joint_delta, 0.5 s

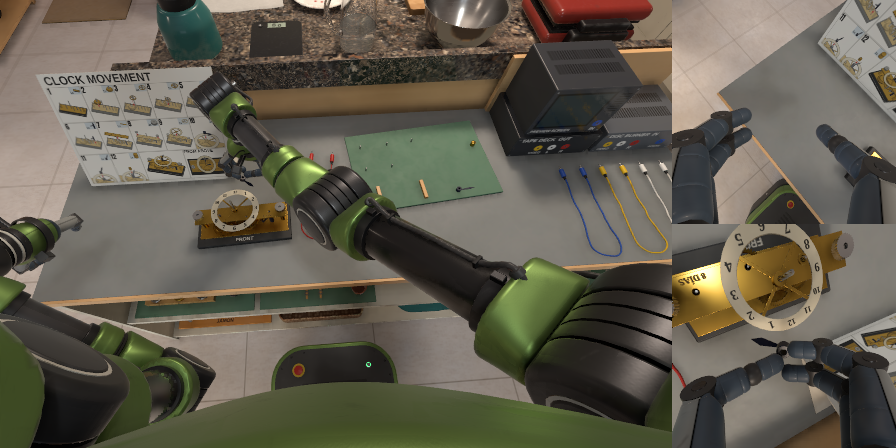R joints -38 54 40 -12 -112 -46, 591 200 116, -2 33 -95, 18 93 32, 0, tips 0 -9 129, 12 12 131, -12 4 128. L joints 59 3 132 49 -106 91, 388 536 214, 39 38 -84, 70 -71 0, 67, tips 0 43 145, 12 -41 147, -12 -41 147. Torso joints 617. Base. Camera 96 -2 802, 44 -3 -90, -7 -100 0

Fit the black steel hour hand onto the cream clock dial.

R393523475299503274500t500504498i500494497m500500500 L499500501500500501499t500500500i500500500m500500500 B500500500
